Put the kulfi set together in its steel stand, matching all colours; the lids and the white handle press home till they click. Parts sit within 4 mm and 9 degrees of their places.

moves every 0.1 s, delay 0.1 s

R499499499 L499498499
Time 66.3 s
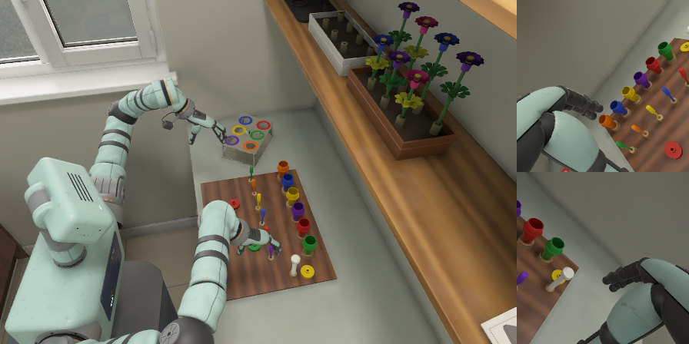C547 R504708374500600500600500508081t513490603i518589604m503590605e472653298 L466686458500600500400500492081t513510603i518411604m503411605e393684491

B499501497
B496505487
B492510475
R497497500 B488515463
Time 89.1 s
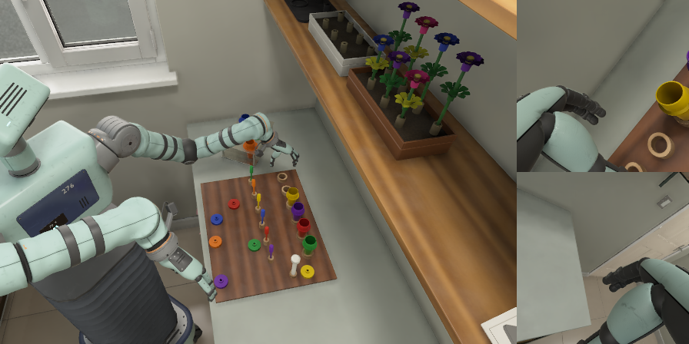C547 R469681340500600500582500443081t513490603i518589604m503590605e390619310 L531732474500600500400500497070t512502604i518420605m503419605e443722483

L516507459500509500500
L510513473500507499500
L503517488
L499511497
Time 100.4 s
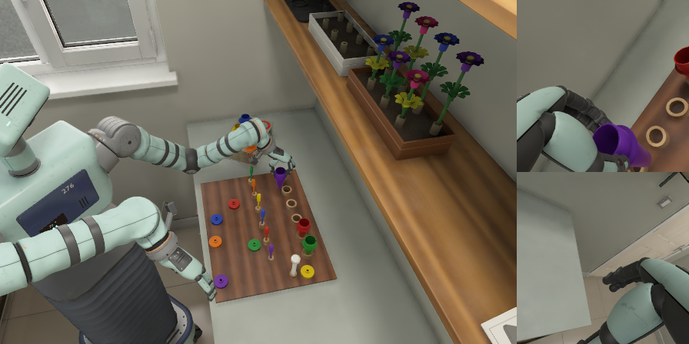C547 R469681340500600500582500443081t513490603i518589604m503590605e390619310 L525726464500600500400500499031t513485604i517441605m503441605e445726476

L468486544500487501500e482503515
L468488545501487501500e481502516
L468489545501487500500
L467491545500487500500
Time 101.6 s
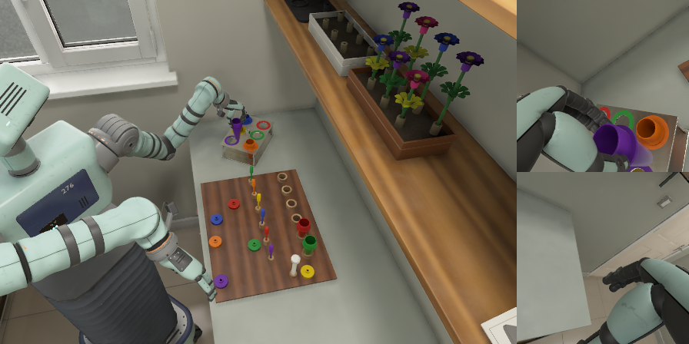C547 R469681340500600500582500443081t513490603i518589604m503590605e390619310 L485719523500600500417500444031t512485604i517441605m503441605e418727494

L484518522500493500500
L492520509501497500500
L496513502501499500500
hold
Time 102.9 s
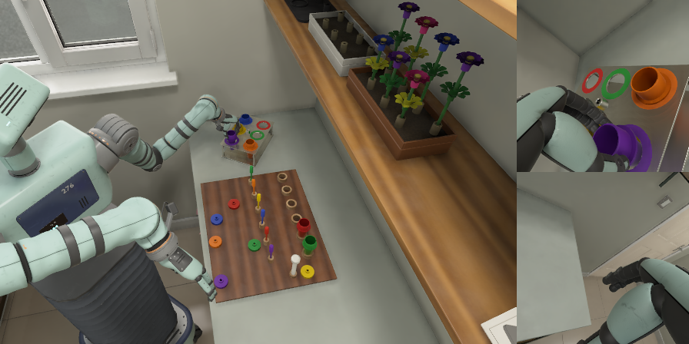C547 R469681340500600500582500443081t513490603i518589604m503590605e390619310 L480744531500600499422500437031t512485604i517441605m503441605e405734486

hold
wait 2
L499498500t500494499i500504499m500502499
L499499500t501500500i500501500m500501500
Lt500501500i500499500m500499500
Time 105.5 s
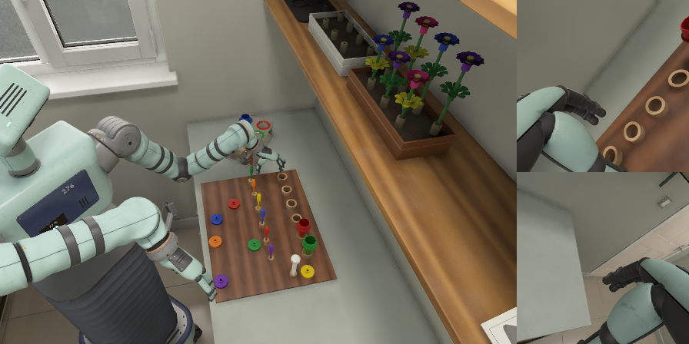C547 R469681340500600500582500443081t513490603i518589604m503590605e390619310 L518732467500600500400500492070t512502605i517419606m503420606e436733472

L526497454499513499500
L526498454500513499500
L526499454500512499500
L526499455499512499500
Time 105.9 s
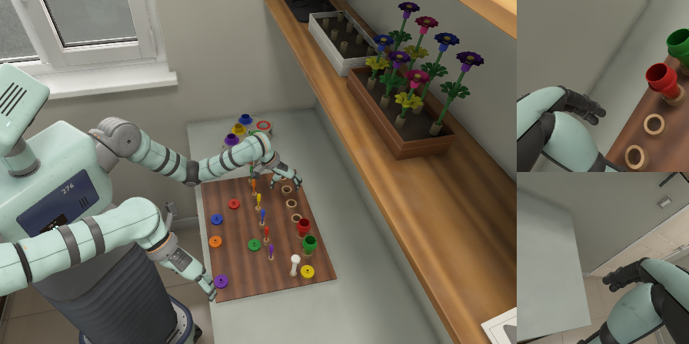C547 R469681340500600500582500443081t513490603i518589604m503590605e390619310 L530732446500600501401499512070t512502605i517419606m503420606e447729464

L526499455499513500500
L524503458500512500500
L520508463500510499500
L513514476499507499500
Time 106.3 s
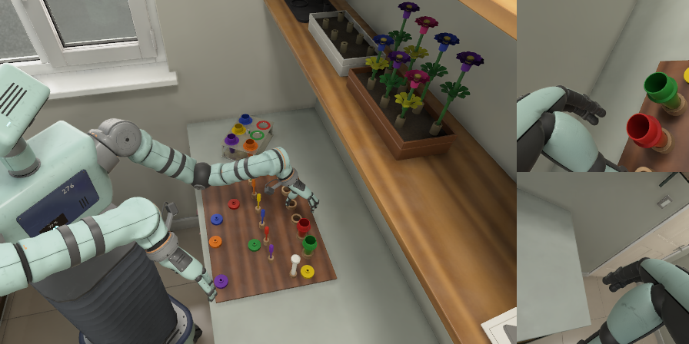C547 R469681340500600500582500443081t513490603i518589604m503590605e390619310 L541734427499600501405499530070t512502605i517419606m503420606e457723455

L505517489499503499500
L500511497
L498503500
hold
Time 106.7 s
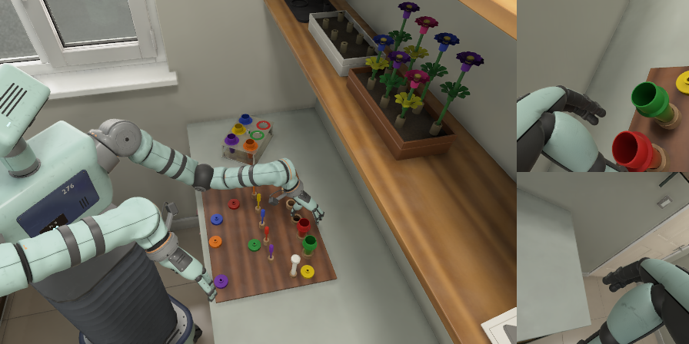C547 R469681340500600500582500443081t513490603i518589604m503590605e390619310 L544740422500600500406500534070t512502605i517419606m503420606e458722453

hold
L499510499t500498500i500501500m501502500
L499521499t500493500i500507500m501508500
L498519500t500489500i500510500m500511500
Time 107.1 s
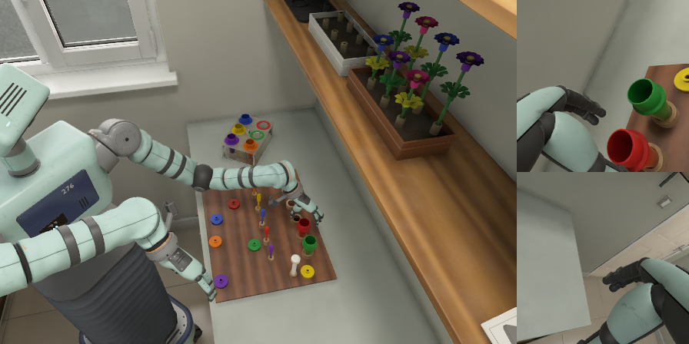C547 R469681340500600500582500443081t513490603i518589604m503590605e390619310 L544743422500600500406500534068t513501605i517420606m503421606e458723453

L498512501t500490500i500510500m500512500
L498505500t500490500i500510500m500512500
Lt500490500i500510500m500512500
Lt500491500i500511500m500506500
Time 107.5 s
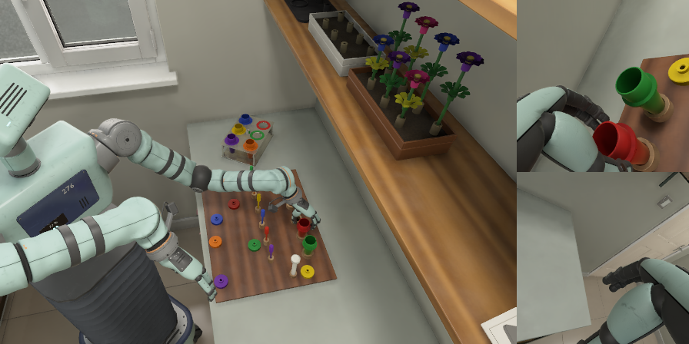C547 R469681340500600500582500443081t513490603i518589604m503590605e390619310 L544749422500600500406500534043t513489605i517433606m504435606e456724454

L499498500t500491500i500506500m500506500
Lt500501499i500502499m500502499
L499496500t500497499i500503499m500504499
L499485500t501492498i500506498m500505498
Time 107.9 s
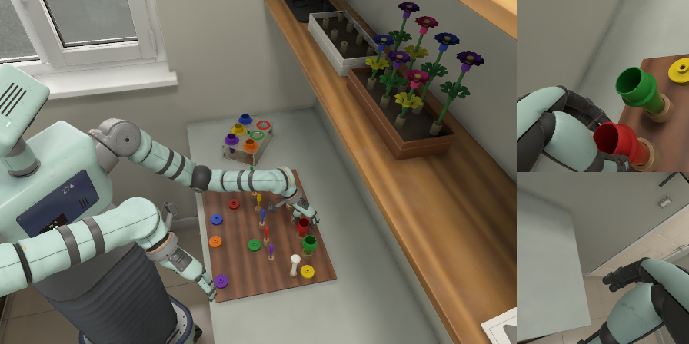C547 R469681340500600500582500443081t513490603i518589604m503590605e390619310 L544749422500600500406500534034t513486605i517439605m503440606e456724453

L498472502t501488498i500506499
L495467511500498500500
L492469522500495500500t500488498i500507499m500505499
L489477536500492500500
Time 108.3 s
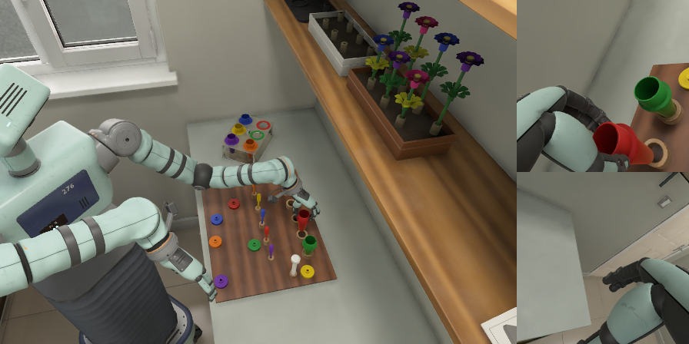C547 R469681340500600500582500443081t513490603i518589604m503590605e390619310 L543738426500600500405500532032t513485604i518440605m503441605e458722454

L487484548500490500500
L487487552500489500500
L486488553500489500500e491503519
L486489553501489500500
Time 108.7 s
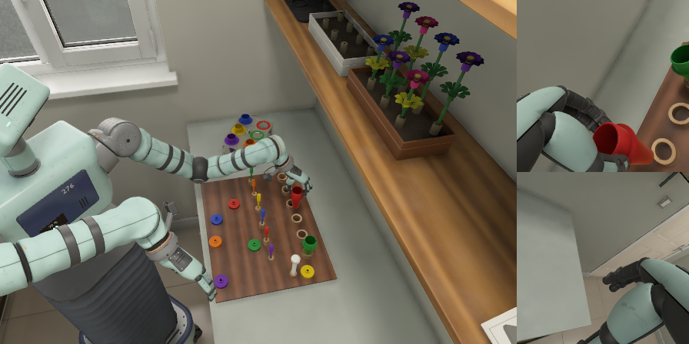C547 R469681340500600500582500443081t513490603i518589604m503590605e390619310 L539731446500600499401500517031t513485604i518441605m503441606e454723463

L486490552501489500500
L486490552500489500500
L486490552500489501500
L486491553501489501500
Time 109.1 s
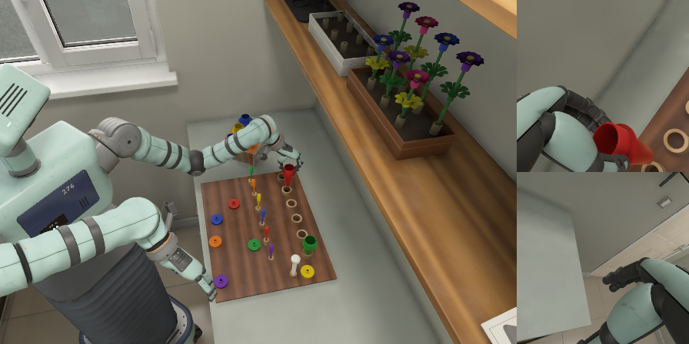C547 R469681340500600500582500443081t513490603i518589604m503590605e390619310 L533728470500600499400500501031t513485604i518441605m503441606e450724472

L486491553501488500500
L486491552501488500500
L485492552501489500500
L485492552501489500500
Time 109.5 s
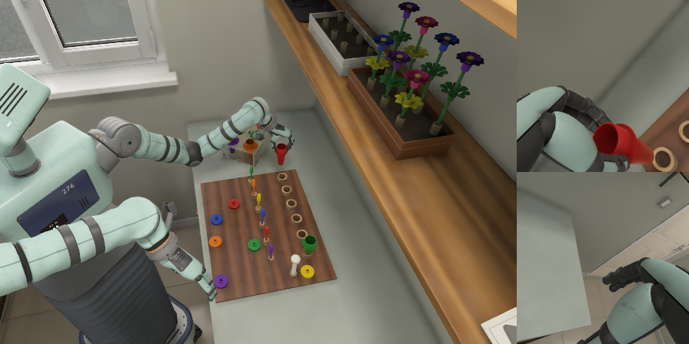C547 R469681340500600500582500443081t513490603i518589604m503590605e390619310 L528725493500600500401500483031t513485604i518441605m503441606e446722481

L486492553500489500500
L486493553500489500500
L486493552501489500500
L486494553501488500500
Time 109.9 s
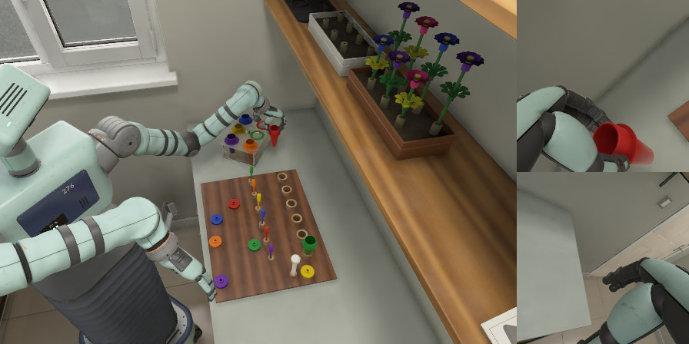C547 R469681340500600500582500443081t513490603i518589604m503590605e390619310 L523722517500600499406500467031t513485604i518441605m503441606e443718489

L486494552501488500500
L486494552501489500500
L486495552501489500500
L487501548501490500500
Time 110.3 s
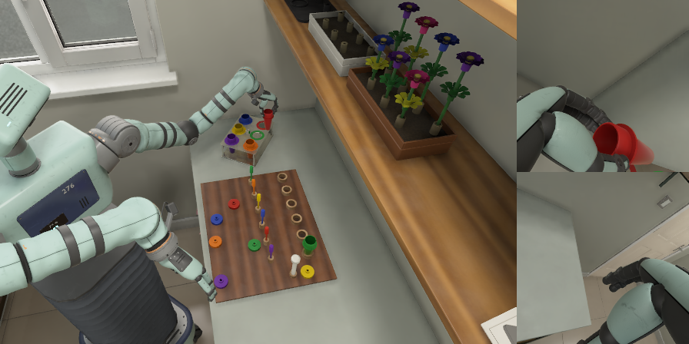C547 R469681340500600500582500443081t513490603i518589604m503590605e390619310 L517720540500600499413499451031t513485604i518441605m503441606e441711497

L489507540501491500500
L492514524501494500500
L496518509
L498512502
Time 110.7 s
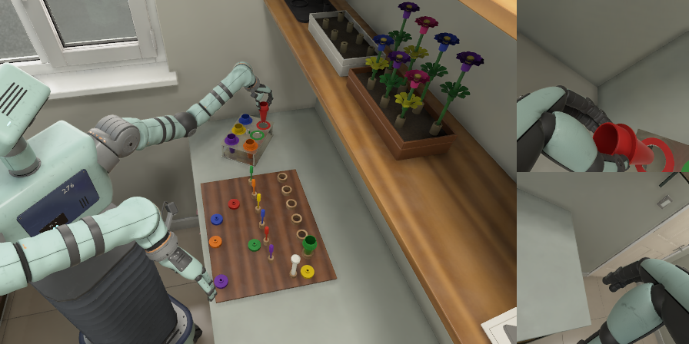C547 R469681340500600500582500443081t513490603i518589604m503590605e390619310 L514725555499600499418499442031t513485604i518441605m503441606e439706502

hold
hold
hold
L499510499502500500500
L500523499
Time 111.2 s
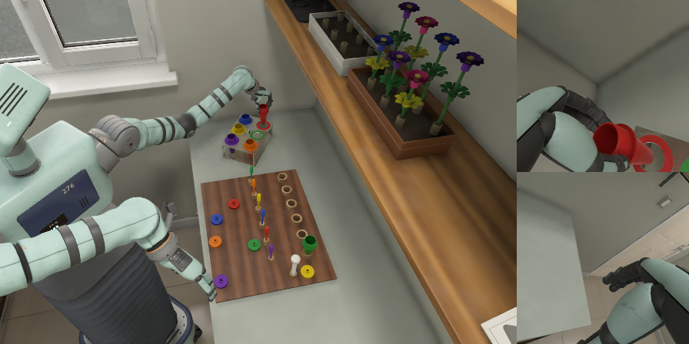C547 R469681340500600500582500443081t513490603i518589604m503590605e390619310 L514728555499600500418499442031t513485604i518441605m503441606e438707502

L500531499501500500500
L499535499
L498530500
L498521500
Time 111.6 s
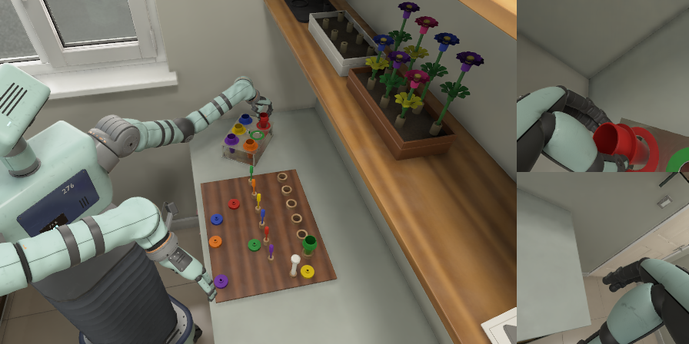C547 R469681340500600500582500443081t513490603i518589604m503590605e390619310 L514741555499600502418500442031t513485604i518441605m503441606e437711500

L498510499
hold
hold
hold
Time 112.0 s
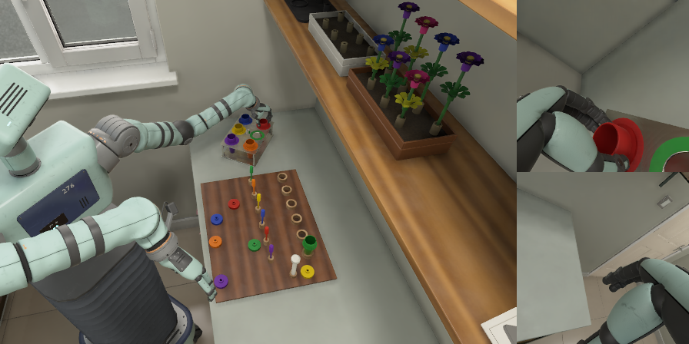C547 R469681340500600500582500443081t513490603i518589604m503590605e390619310 L514748555499600502418500442031t513485604i518441605m503441606e436713499

L499498500t501491499i499505499
Lt500497500i500502500m500501500
Lt500501500i500499500m500499500
Lt500501500i500499500m500498500
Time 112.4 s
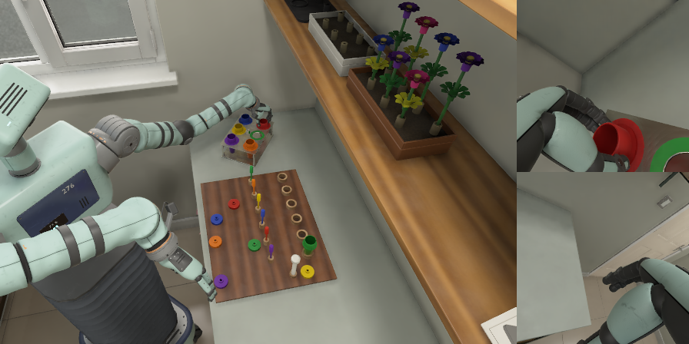C547 R469681340500600500582500443081t513490603i518589604m503590605e390619310 L514748555499600502418500442032t513485604i517440605m503441606e436712499

Lt500501500i500498500m500498500
L499495499t500502500i500498500m500497500
L499485498t500505500i500493500m500493500
L499475495500501500500t500510500i500488500m500488500
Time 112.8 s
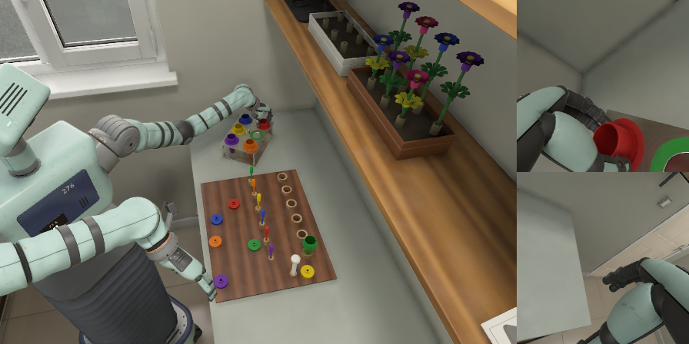C547 R469681340500600500582500443081t513490603i518589604m503590605e390619310 L514747555499600502418500442036t512487605i518438605m503438606e436712499

L502474482500503500500t500514500i500484500m500484500
L506477468500506500500i500487500m500487500
L509484456500509500500
L510490449499511500500
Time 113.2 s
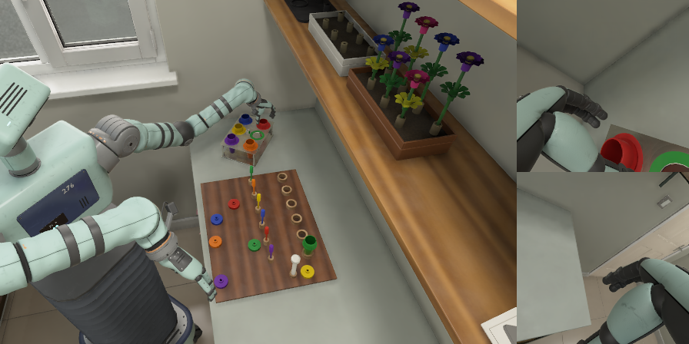C547 R469681340500600500582500443081t513490603i518589604m503590605e390619310 L516738548499600502416501446065t512500605i518422606m503423606e436714498

L511493446499511500500
L511494446499511500500
L512495446499512500500e509512480
L511495446499512500500
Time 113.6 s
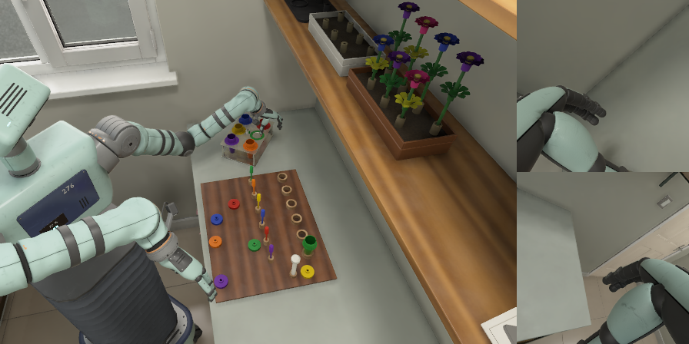C547 R469681340500600500582500443081t513490603i518589604m503590605e390619310 L521735525500600502408501460070t512503605i518420606m503420606e437720491

L511495446499511500500
L511495446499511500500
L512495445499511500500
L512495446499512500500
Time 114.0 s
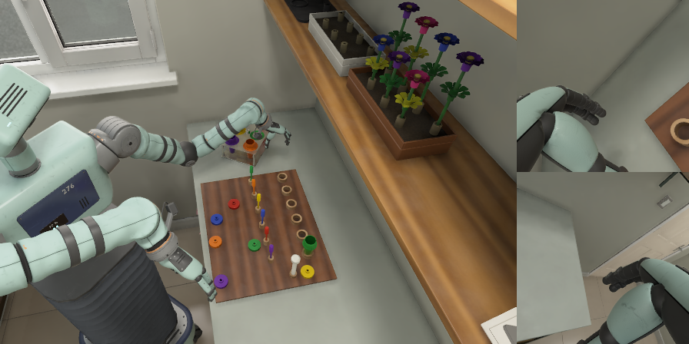C547 R469681340500600500582500443081t513490603i518589604m503590605e390619310 L526733501500600502403500476070t512503605i518420606m503420606e441725483

L511496447499512500500
L510497447499511500500
L511497446499511500500
L511496446499511500500
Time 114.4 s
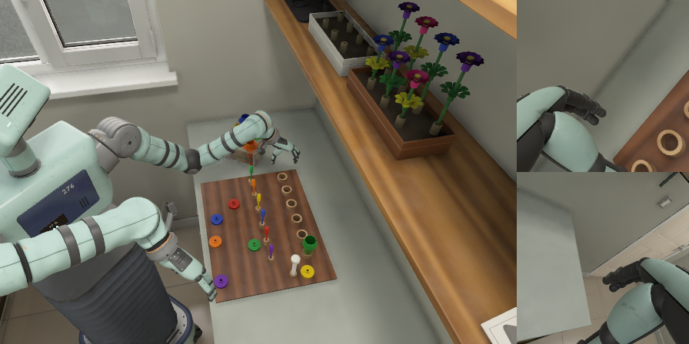C547 R469681340500600500582500443081t513490603i518589604m503590605e390619310 L531732478500600502400500493070t512503605i518420606m503420606e446726474

L511497447499511500500
L511498447499511500500
L511498447499511500500
L511498447499511500500
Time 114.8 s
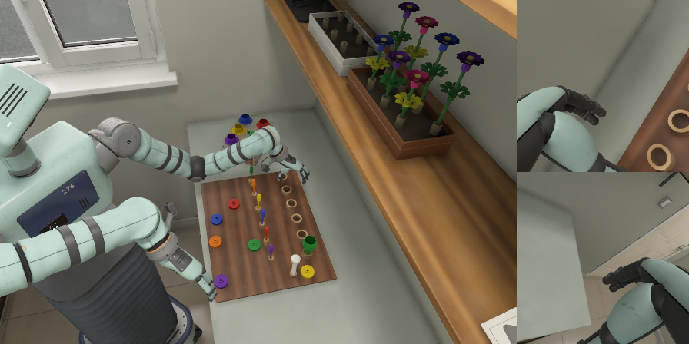C547 R469681340500600500582500443081t513490603i518589604m503590605e390619310 L537732454500600501401500510070t512503605i518420606m503420606e452725465

L511498447499511499500
L510499447500511499500
L510499447499511500500
L511500448499511500500
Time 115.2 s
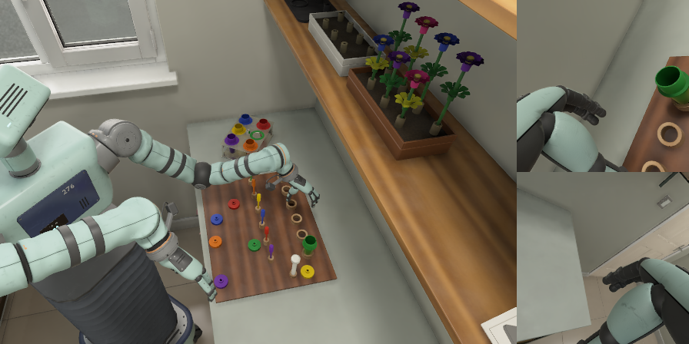C547 R469681340500600500582500443081t513490603i518589604m503590605e390619310 L542732430500600501404500527070t512503605i518420606m503420606e458722455

L510503450499511499500
L508508456499509499500
L505514472500506499500
L502517487
